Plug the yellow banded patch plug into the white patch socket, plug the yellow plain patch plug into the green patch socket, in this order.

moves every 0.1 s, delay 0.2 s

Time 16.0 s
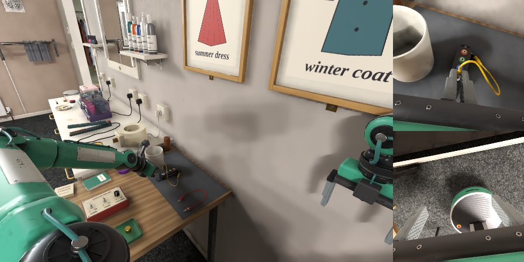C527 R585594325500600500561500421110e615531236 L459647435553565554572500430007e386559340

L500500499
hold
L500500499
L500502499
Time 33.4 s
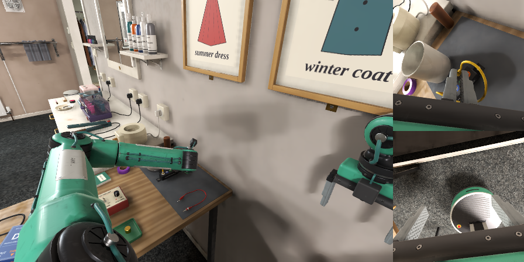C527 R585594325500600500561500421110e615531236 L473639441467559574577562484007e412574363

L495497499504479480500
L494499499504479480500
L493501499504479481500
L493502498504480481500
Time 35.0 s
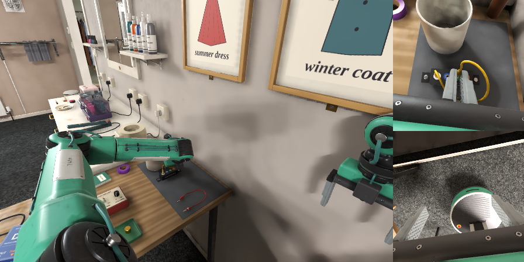C527 R585594325500600500561500421110e615531236 L467644441465575556585500553007e411573362

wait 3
L500499498
L499500498
L499500498
L500500499
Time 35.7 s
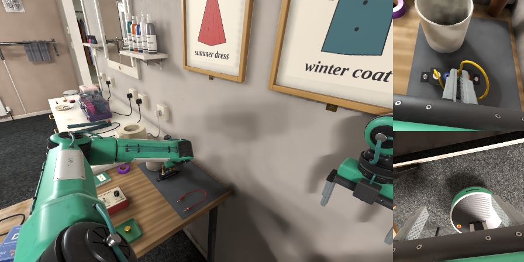C527 R585594325500600500561500421110e615531236 L467645441465575556585500553007e411574363

L500501499
L500501499
L500501499
L500501499
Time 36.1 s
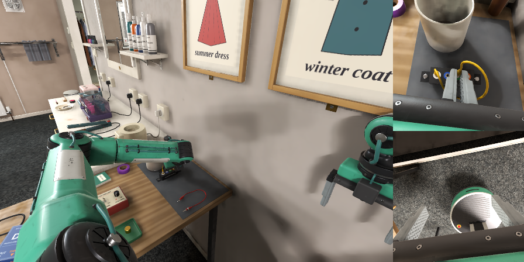C527 R585594325500600500561500421110e615531236 L467646441465575556585500553007e411574363

L500501498
L500501498
hold
hold
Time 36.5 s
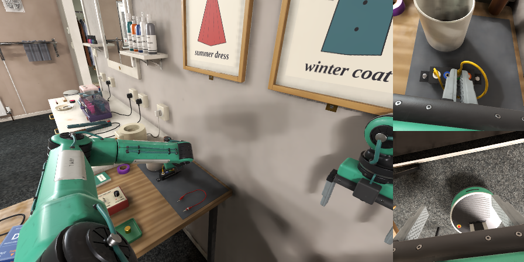C527 R585594325500600500561500421110e615531236 L467647441465575557585500553007e411574363

hold
L500501499
L500503499
L499505499e503500502
L499505498
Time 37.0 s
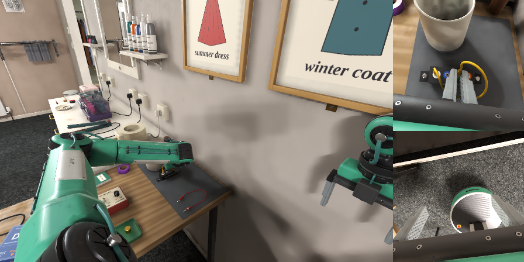C527 R585594325500600500561500421110e615531236 L467647441465575557585500553007e412575363

L499505499
L499507499
L499507499
L499506499
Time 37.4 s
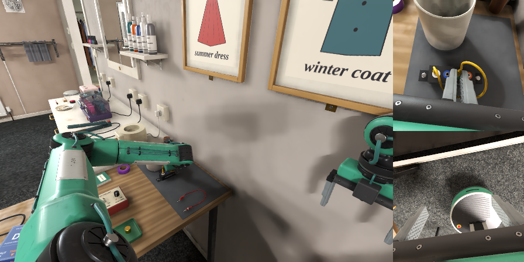C527 R585594325500600500561501421110e615531237 L467649441465574557585499553007e412574364

L499506498
L499508498
L499509499
L499499499499500500500
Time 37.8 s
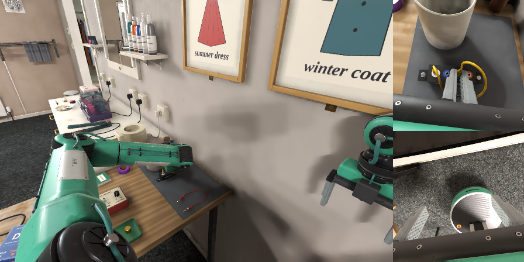C527 R585594325500600500561501421110e615531237 L467650441465574558585499553007e412575364

hold
hold
hold
hold
